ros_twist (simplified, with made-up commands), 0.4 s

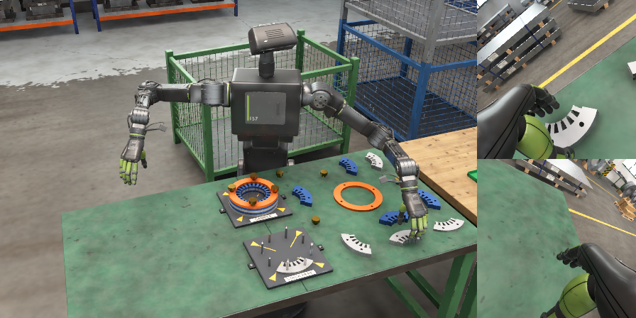R 333 -483 169, 0 1 -100, 99 -17 0, 96, tips 15 -12 123, 21 106 124, 4 106 125, -13 107 122, -28 104 102. L 457 533 52, 4 -7 -100, -93 -36 -2, 64, tips 15 -7 125, 21 -86 125, 4 -86 125, -13 -87 121, -27 -89 109. Base. Camera 1873 45 1217, -84 -7 -53, -8 100 -1

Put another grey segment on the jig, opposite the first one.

right_twist: {linear: {x: 0.000, y: 0.000, z: 0.000}, angular: {x: 0.00, y: 0.00, z: 0.00}}
right_gripper: {position: 0.096}
right_thumb: {thumb_x: 0.000, thumb_y: 0.000, thumb_z: 0.000}
right_index: {index_x: 0.000, index_y: 0.000, index_z: 0.000}
right_middle: {middle_x: 0.000, middle_y: 0.000, middle_z: 0.000}
right_ring: {ring_x: 0.000, ring_y: 0.000, ring_z: 0.000}
right_little: {little_x: 0.000, little_y: 0.000, little_z: 0.000}
left_twist: {linear: {x: 0.002, y: -0.001, z: -0.001}, angular: {x: 0.00, y: 0.00, z: 0.00}}
left_gripper: {position: 0.064}
left_thumb: {thumb_x: 0.000, thumb_y: 0.000, thumb_z: 0.000}
left_index: {index_x: 0.000, index_y: 0.000, index_z: 0.000}
left_middle: {middle_x: 0.000, middle_y: 0.000, middle_z: 0.000}
left_ring: {ring_x: 0.000, ring_y: 0.000, ring_z: 0.000}
left_little: {little_x: 0.000, little_y: 0.000, little_z: 0.000}
cmd_vel: {linear: {x: 0.000, y: 0.000}, angular: {z: 0.000}}
